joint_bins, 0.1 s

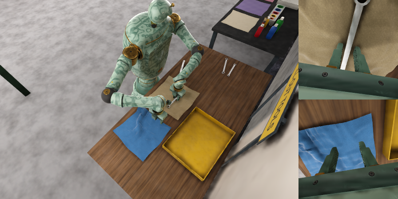R joints 82 75 -73 110 -130 110 -92, 448 -399 105, 0 1 -100, 100 0 0, 48. L joints 84 -10 -93 77 107 -103 28, 413 -127 14, -1 -1 -100, 100 -3 -1, 26. Torso joints 263. Base. Camera 760 -791 1106, -38 40 -83, 77 64 -5

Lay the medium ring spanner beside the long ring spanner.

128 128 128 128 128 128 128 111 129 129 128 129 129 128 128 59 128 128 128 128
